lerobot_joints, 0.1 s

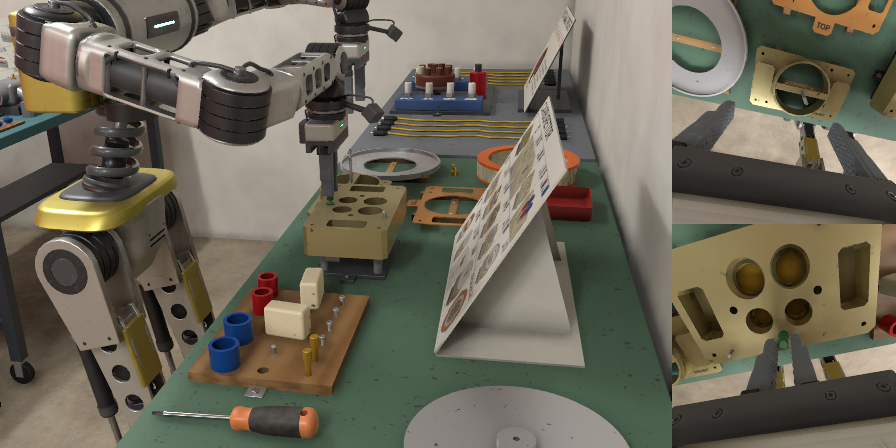R joints 75 13 -86 100 -104 93 -96, 378 12 132, 0 0 -100, 1 -100 0, 17. L joints 109 77 -108 122 -86 88 -135, 355 323 213, 0 0 -100, 2 -100 0, 110. Torso joints 470. Base. Camera 693 -1163 529, -24 90 -36, 97 24 -4
{"right_j1.pos": 75.0, "right_j2.pos": 13.5, "right_j3.pos": -85.6, "right_j4.pos": 99.5, "right_j5.pos": -104.1, "right_j6.pos": 93.3, "right_j7.pos": -95.5, "right_grip.pos": 15, "left_j1.pos": 109.5, "left_j2.pos": 77.0, "left_j3.pos": -107.9, "left_j4.pos": 121.8, "left_j5.pos": -86.0, "left_j6.pos": 88.5, "left_j7.pos": -134.9, "left_grip.pos": 100, "t1.pos": 470.4, "forward.pos": 0.0, "left.pos": 0.0, "turn_left.pos": 0.0}

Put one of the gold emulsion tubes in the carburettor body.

{"right_j1.pos": 76.4, "right_j2.pos": 17.7, "right_j3.pos": -83.9, "right_j4.pos": 102.8, "right_j5.pos": -102.1, "right_j6.pos": 94.7, "right_j7.pos": -94.8, "right_grip.pos": 15, "left_j1.pos": 109.5, "left_j2.pos": 76.9, "left_j3.pos": -107.9, "left_j4.pos": 121.8, "left_j5.pos": -86.0, "left_j6.pos": 88.5, "left_j7.pos": -134.8, "left_grip.pos": 100, "t1.pos": 470.3, "forward.pos": 0.0, "left.pos": 0.0, "turn_left.pos": 0.0}
